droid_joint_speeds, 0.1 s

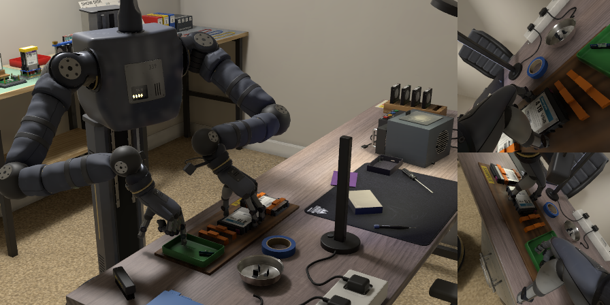R joints 30 42 -35 110 -123 78 172, 484 -183 35, -9 -10 -99, 64 75 -14, 64, tips 15 -7 124, 15 100 125, 6 44 74, -10 40 66, -22 39 59. L joints 57 17 -80 102 23 -106 89, 507 47 28, -4 13 -99, -95 -32 0, 80, tips 16 1 124, 23 -95 126, 6 -94 125, -10 -40 66, -22 -40 59. Torso joints 623. Base. Camera 1704 -905 798, -74 57 -36, 61 79 -1

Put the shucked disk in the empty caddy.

[0.00, 0.00, 0.00, 0.00, 0.00, 0.00, 0.00, 0.33, 0.000, 0.000, 0.000, 0.000, 0.000, 0.000, 0.000, 0.000, 0.000, 0.000, 0.000, 0.000, 0.000, 0.000, 0.000, 0.03, 0.00, 0.03, 0.03, 0.03, -0.05, -0.02, 0.14, -0.005, 0.025, 0.005, 0.002, -0.019, 0.001, -0.005, -0.029, 0.000, 0.000, 0.000, 0.000, 0.000, 0.000, 0.000, 0.000, 0.000, 0.000, 0.00]
